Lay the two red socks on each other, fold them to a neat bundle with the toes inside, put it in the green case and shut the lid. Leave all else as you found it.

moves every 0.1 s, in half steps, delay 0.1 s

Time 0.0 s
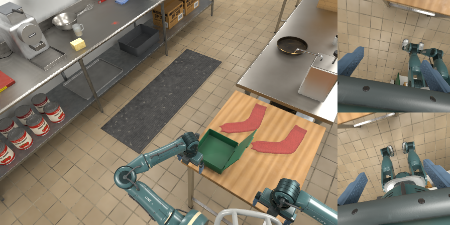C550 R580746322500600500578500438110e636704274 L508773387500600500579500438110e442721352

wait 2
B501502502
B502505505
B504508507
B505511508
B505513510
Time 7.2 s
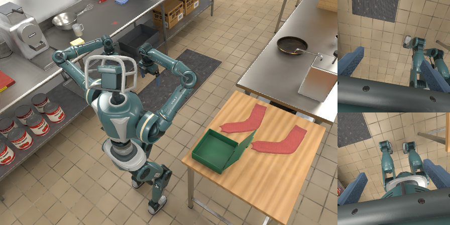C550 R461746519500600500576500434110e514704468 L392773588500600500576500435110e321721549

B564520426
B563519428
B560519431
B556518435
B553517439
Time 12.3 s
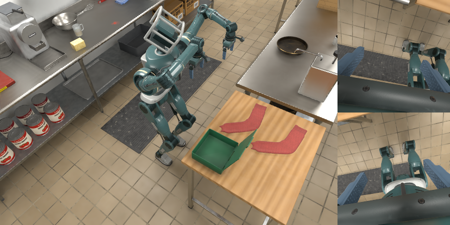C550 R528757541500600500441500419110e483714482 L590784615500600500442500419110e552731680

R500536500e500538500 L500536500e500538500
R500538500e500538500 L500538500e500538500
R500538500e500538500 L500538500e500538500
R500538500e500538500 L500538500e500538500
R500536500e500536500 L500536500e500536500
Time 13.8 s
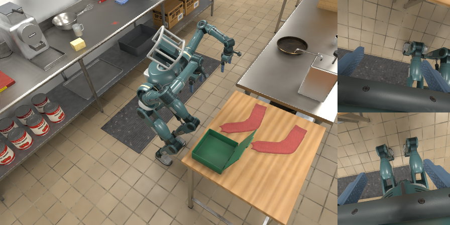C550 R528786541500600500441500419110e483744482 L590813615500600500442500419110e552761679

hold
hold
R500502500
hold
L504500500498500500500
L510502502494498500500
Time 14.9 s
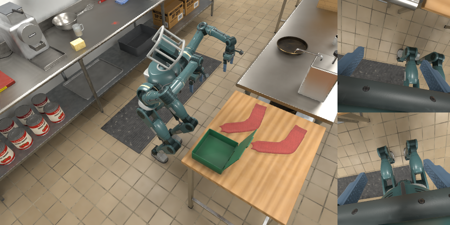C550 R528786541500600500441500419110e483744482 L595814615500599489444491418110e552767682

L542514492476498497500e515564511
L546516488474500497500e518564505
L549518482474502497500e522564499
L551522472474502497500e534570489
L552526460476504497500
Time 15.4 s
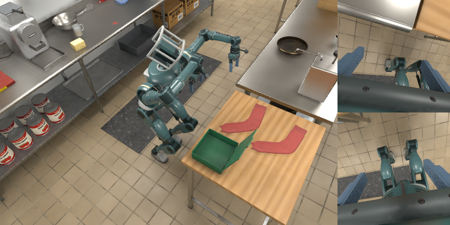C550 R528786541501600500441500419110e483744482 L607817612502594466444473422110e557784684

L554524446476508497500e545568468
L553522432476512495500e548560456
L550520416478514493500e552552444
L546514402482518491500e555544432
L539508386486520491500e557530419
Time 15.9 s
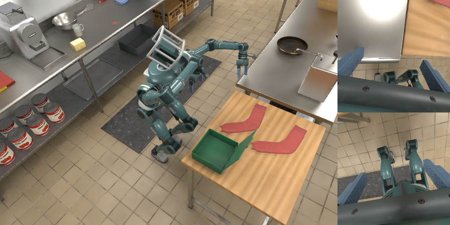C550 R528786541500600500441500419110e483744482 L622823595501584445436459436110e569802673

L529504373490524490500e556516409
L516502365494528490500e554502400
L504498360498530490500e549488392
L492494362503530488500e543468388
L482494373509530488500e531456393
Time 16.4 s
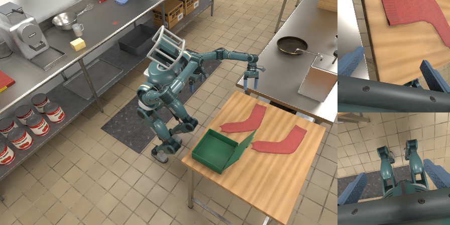C550 R528786541500600500441500419110e483744482 L628824560493579439419460458110e585805646

L477496391516524491500e520444401
Re500500500 L476500411520514495500e510442409
L481502437522502499500e501444426
L486504459524490503500e495450438
L493502472524482503500e492450446
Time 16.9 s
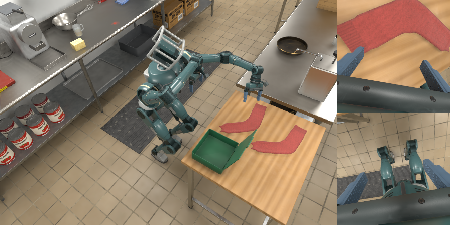C550 R528786541500600500441500419110e483744482 L623823532489588454410472468110e590791619

L501498482524478501500e488450450
L507490488522478497500e484450457
L512484491520478495500e482456459
L516478495516478493500e482458465
L518474499514478491500e481458471
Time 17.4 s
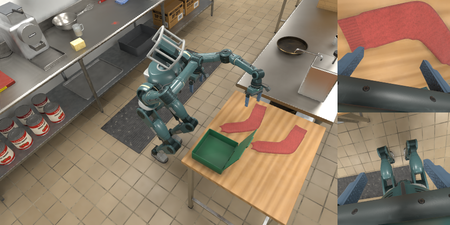C550 R528786541500600500441500419110e483744482 L624822527497596473418482445110e586777605

L518470501512478489500e481462473
L516470503510482490500e483468479
L516472503508484490500e485472481
L514474503506486492500e485476485
L512478503504490494500e487482489
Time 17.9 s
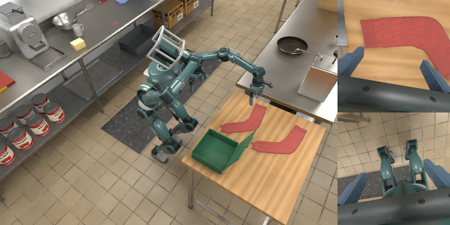C550 R528786541500600500441500419110e483744482 L629814528510598484430495429110e581767599

L508484502502492494500
L504490500
L502496500502498498500
hold
hold
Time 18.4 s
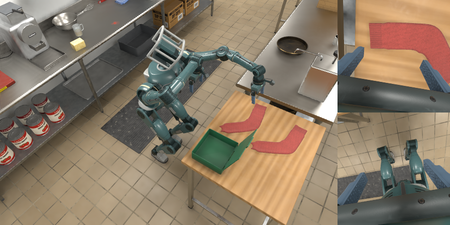C550 R528786541500600500441500419110e483744482 L631810528515598487434500425110e579764597

R515512481496516500460 L500500500500500500460
R532526461492532500460 L498500500500500500460
R548536444488544501460 L500500500500500502460
R555542434484552499460 L500500500500500502460
R559544427484556497460e512504507 L500502500500500500460
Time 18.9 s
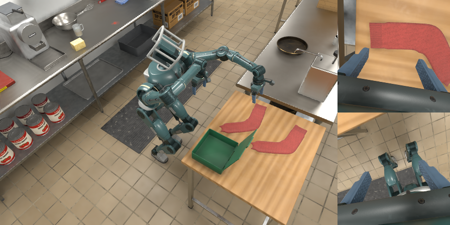C550 R534791533500600494426496433089e484745482 L631810528515598487435500424088e579764596

R561544427484556495460e514504509 L500500500500500500460
R561546427482558493460e522508511 L500500502500500500460
R561546427482556491464e527512513 L500500500500502500465
R555542434484550491500e527512513
R548534444486544491500 L498500500
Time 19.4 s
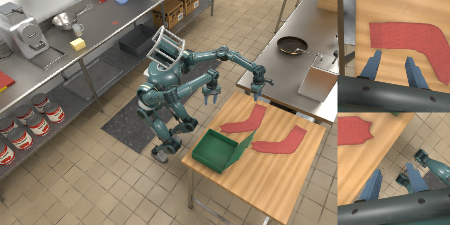C550 R551803513497598479402493483044e489748484 L631810528515598487434500425043e579765596

R538528454488536491500
R530522465490526492500
R515512481496514496500
hold
L500500500
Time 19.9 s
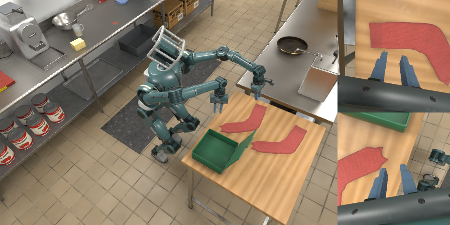C550 R560810502496596471401499513026e494751487 L631810528515598487434500425026e579764597

hold
hold
B506500500
B517501499
R504502498 B530501499
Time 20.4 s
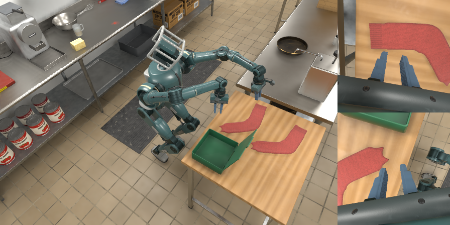C550 R561810501496596471401500513026e495751486 L632810528515598487434500425026e580765596

B541502498
B550503498
B557503497
B561503497
B562503497
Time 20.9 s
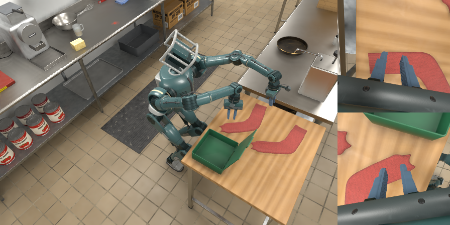C550 R583810486496596471401500514026e514751473 L653810512515598487433500426026e600764583

B562503498
B560503498
B555503497
B547503497
B537502498
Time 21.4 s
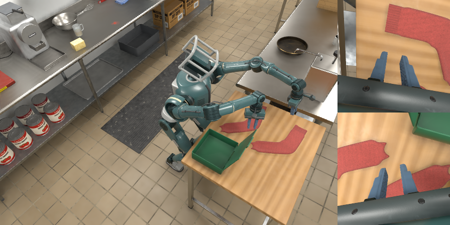C550 R610810466495596471401500515026e541751454 L681811492514598487432500426026e628765563

B527501499
B515501500
hold
hold
hold
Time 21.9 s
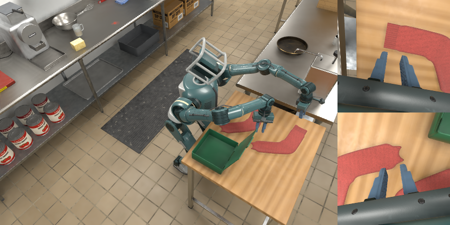C550 R618810461495596471401500515026e552751447 L689810486514598487432500426026e639765555

hold
hold
hold
R504528498 L508526496
R508556494 L518556491
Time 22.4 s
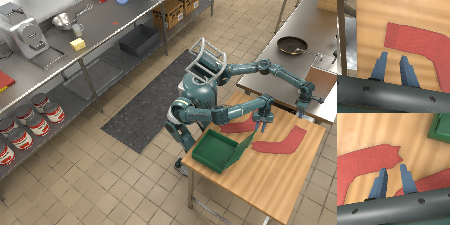C550 R618811461496596471401500515026e551751447 L689811486514598487432500426026e639764555

R508574490 L524574489500498500500
R505576486 L524576491
R501574484 L518574489
R501572484 L516572489500498500500
R499562486500502500500 L514562491
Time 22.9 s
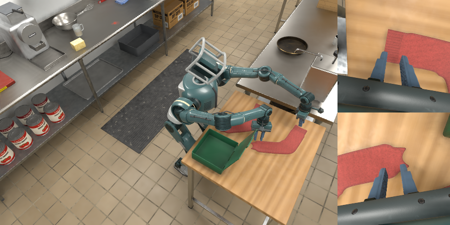C550 R619831457495596471401500515026e555759444 L694831483514598487433500426026e641775551

R499550488 L510552494e495524488
R500536490 L506538496500500498500
R500524492e502504500 L504524496
R498512496e500498500 L502514498
R498506498
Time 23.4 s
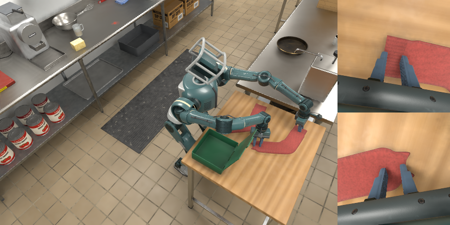C550 R619841455495596471401500516026e557765442 L696842482515598487434500425026e641782547

hold
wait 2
L502502500
L502508500
L502510498
L502512498
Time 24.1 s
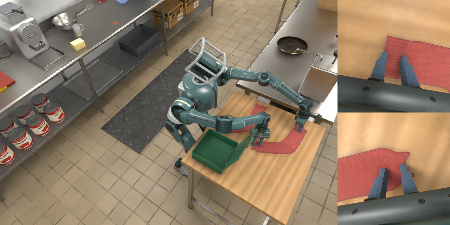C550 R619841455496596471401500516026e557765442 L696842482515598487434500425026e641783547

hold
R500508498 L500510500
R502508498500500502490 L498510498500500502490
R506508498500500502490 L494510492500500502490
R512508495500500500490 L491510488500500500490
R512508497500500502492 L489510488500500500492
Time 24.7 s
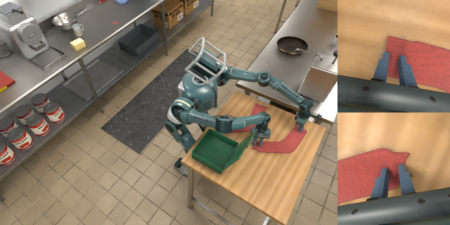C550 R620841454496596471401500516017e557765442 L696842481515598487434500425016e640783546

R510508498500500502493 L492510490500500502493
hold
R502508500500500500495 L498510496500500502495
hold
hold
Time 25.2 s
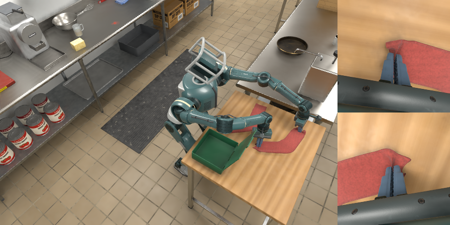C550 R622841454495595471401500517002e558766443 L695842480515598487434500425004e640783546

hold
hold
R500490500502498500500 L498490500
R500470502504496502500 L496468502502498504500
R496448502506494502500 L492440506502496506500
R492432506506494500500 L482420511502494506500
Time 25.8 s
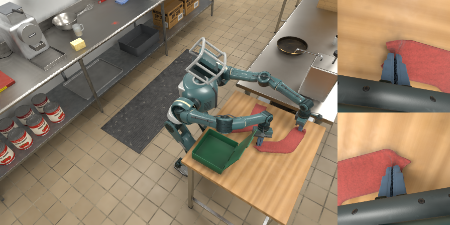C550 R622837454495596472401499515002e557765443 L694838480513598488435499424003e640782545

R484420511506492500500 L473410523504494506500
R477418517508492500500 L462412536506494506500e502434544
R465424524508492500500 L448422546504492506500e505428566
R453432530508492502500 L436436555504492508500e505436580
R444446536508490502500 L429454565504492508500e504446588
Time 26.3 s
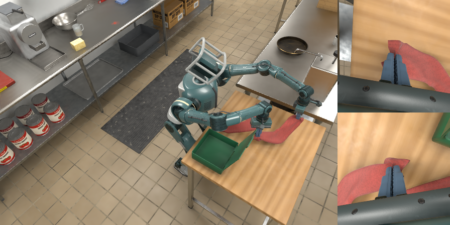C550 R615816459498598479400499507002e549755441 L684815489509599492440499420003e640766555

R434462543508490500500 L425472569506492508500
R426480547508492500500e449478482 L421488571506492508500
R428498545508492500500e455484484 L421502569506492508500
R434512543508492502500e463494484 L427514565504494508500
R440520539508494502500e471500483 L436520557504494506500
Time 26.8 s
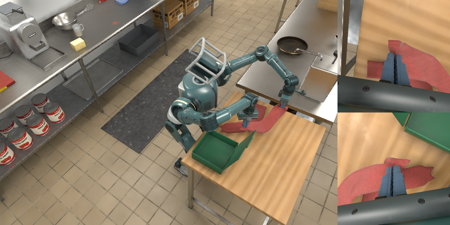C550 R596810471500599486400500498002e536749436 L663810508503600497446500416003e640756580

R451522532506494500500e477502485 L448520546504494506500
R465520524506496500500e485504489 L459518534504496504500
R483512513 L479512519
R494504504
R498500500500498500500 L500502500500500502500
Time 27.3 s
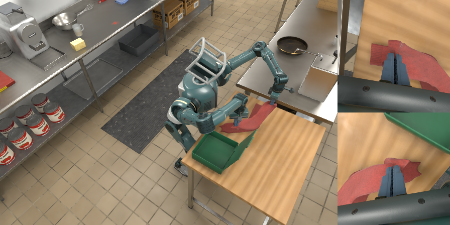C550 R586814477500600491400500495002e530749433 L652814518500600500449500414003e639756592

R500500498
hold
hold
hold
hold
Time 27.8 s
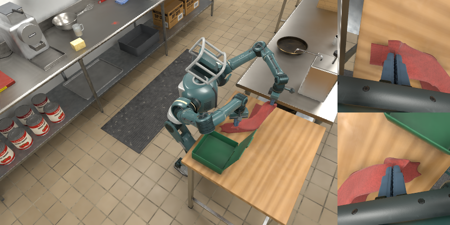C550 R586814477501600491400500494002e530749433 L652815518500600500449500414003e639756592

hold
R494514510 L494516510
R487530523 L489532521
R481542533 L483544531500498500500
R480548537 L478550537
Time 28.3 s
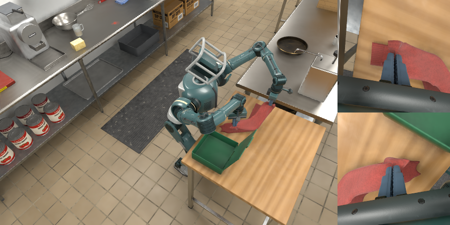C550 R584818481501600490400500494002e531749433 L650819521500600500449500414003e639757594

R478552539 L476556539
R476554539e529502517 L478558539e506536538
R479552533 L481556535e505536534
R483550527 L485554529e505532524
R489546519 L489548519502498500500
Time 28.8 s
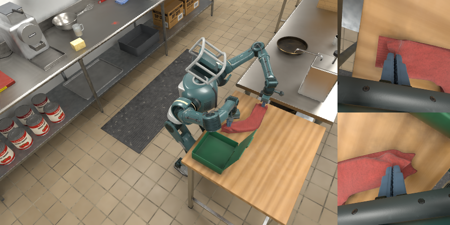C550 R579833490501600490400500494002e539751437 L644835531499600500450499414003e641766605

R493540512 L493542512
R496530506 L496532506e506524506
R498520502500500502516 L500520504500500498515e506524504
R494510500500500504500 L504510508504500498500
R488502499500500506528 L507506512506500498523
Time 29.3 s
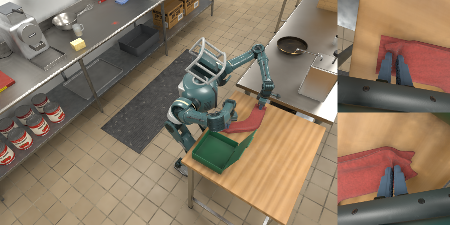C550 R577842493500600490400499494010e545754439 L643843534501600501450501413015e642772607

R484500499 L509506514
R486500499500500498519 L507506514498500500516
R488502499500500490500 L507508514492500504500
R490504498499500486500 L507510512488500509500
R494502498502500492500
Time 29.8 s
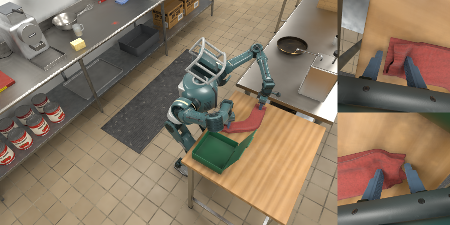C550 R573842492503599490400502494042e543753438 L645843537499600497450497413043e641774611

hold
R500502500500500500500
hold
hold
R500504500
R500506500500500500490 L502506502502500500489
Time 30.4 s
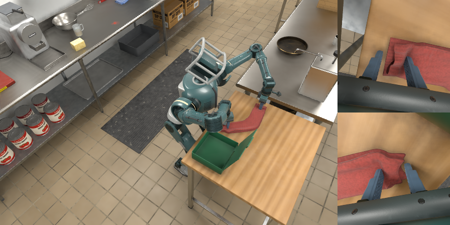C550 R573842492505599491400505494042e542752437 L645843537497600495450495413043e640775614

R504506500 L500506498500500500500
R510506500500500498481 L496506494500500500483
R512506499500500498500 L496508492498500502500
R510506500500500496490 L496508492498500504487
R512506499500500494490 L494508490496500504500
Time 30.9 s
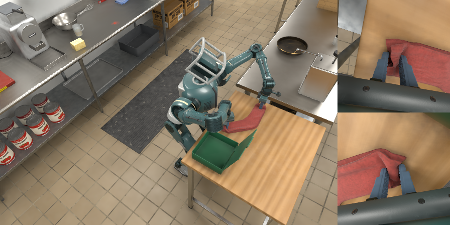C550 R574842493508599491400507494022e542753437 L644843536497600493450493413022e641776613

R510506500500500494493 L496508492494500504493
R510506500500500496494 L496508494496500504495
R506506500 L498508494
hold
hold
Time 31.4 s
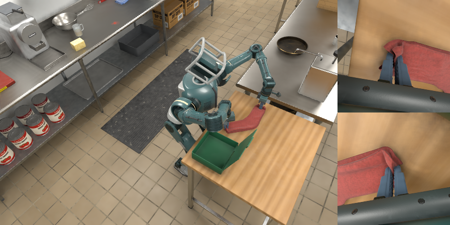C550 R577842493512599491401512494005e542752438 L643843534494599490451488414006e641776613

L500508500500500500500
R502506498500500500490
hold
hold
R518480499498494504500
R532456501498486508500 L500506500498500502500
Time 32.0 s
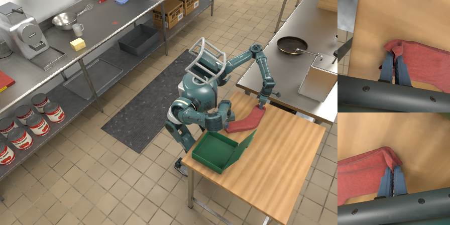C550 R577842493512599491401512494005e542752437 L643843534494599489451488414006e641776614

R542448504498484510500e502490510 L500506500496500502500
R548448506498486510500e513492515 L500506500496500502500
R552456508500486510500e521498517 L500504500496500504500
R556464508500484510500 L500504498496500504500
R559474511500484508500 L500502500496500504500
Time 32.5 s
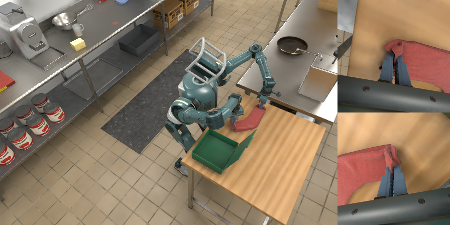C550 R588829494505600491402503481005e544751440 L643843534492599486451484414006e640777615

R559484515500484508500 L500502500494500502490
R557494516500484510500 L500502500494500502500
R557504518500486510500 L500500500496502504500
R555518520500486508500 L500500500496500504500
R549528520500484508500 L500500500496500502500
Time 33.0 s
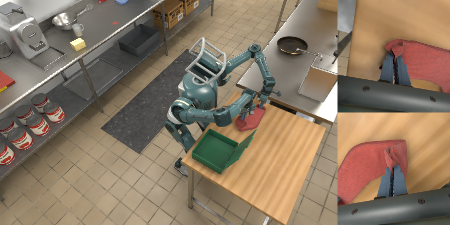C550 R604825498496600492406494467005e556756448 L643843534489598482451479415006e639779618

R543534520502484508500 L500500500496500502500
R541542518502486508500 L500500498496500502500
R535550517502486508500
R525550515502486508500 L500500500
R512530507500490504500
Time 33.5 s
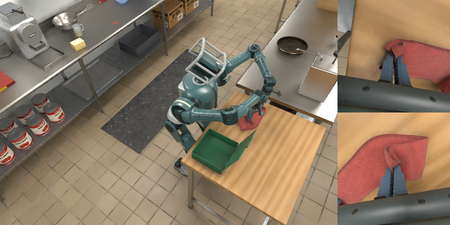C550 R616836503489599493412487454004e568766458 L643843534488597479452475416006e639780619

R504508502
hold
hold
hold
R508500504500500500518
R512494505502500500540
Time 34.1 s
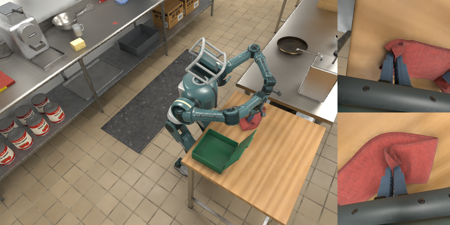C550 R618839504487599492415485450004e570769459 L643843534488597479452475416006e639780619

R504470502502500500540
R492444492500502498500e482464493 L498496498502500498500
R471426475500502496500e463448472 L491474488506506490500
R454420460502502496500e448448450 L485450475511510481500
R440426449504502496500e435454437 L478440463513512479500
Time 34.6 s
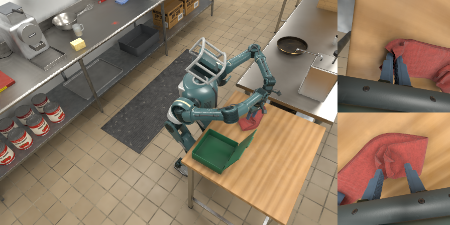C550 R616828503489599493414487451047e566763458 L642840533490598481450478416006e639778618

R429436441504502496500e425462431 L476442461515512479500
R423444437502502498500e417470432 L472446459515514479500e503436426
R419452435502504498500e411478434 L468450453515514479500e497436420
R417460434502504498500e405486436 L464458452515512481500e492442414
R417462432502502496500e399494438 L462466452517512481500e488446410
